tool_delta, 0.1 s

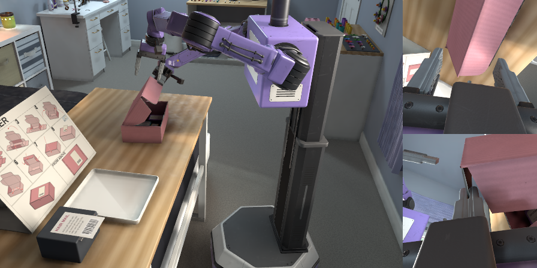R -172 582 1438, -4 0 -100, -60 80 2, 2. L -200 491 1313, -24 97 3, 97 24 10, 76. Base. Camera 750, 0 50 87, 100 -1 0

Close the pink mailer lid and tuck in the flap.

R502485499500500535499 L550509529497497515500 B500500500
